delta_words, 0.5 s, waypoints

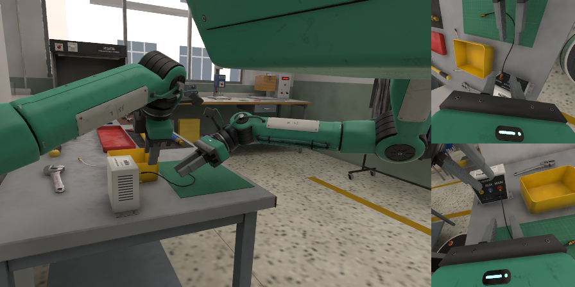R -79 241 696, -79 50 -37, -42 1 91, 30. L -144 184 634, -20 88 43, 37 48 -79, 30. Base. Camera 296, 1 23 97, 100 -5 0

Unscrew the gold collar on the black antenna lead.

R left 10 down 6 near 4 close 12 L left 4 down 3 away 5 tipnear 5 tipright 3 close 3 B500500500
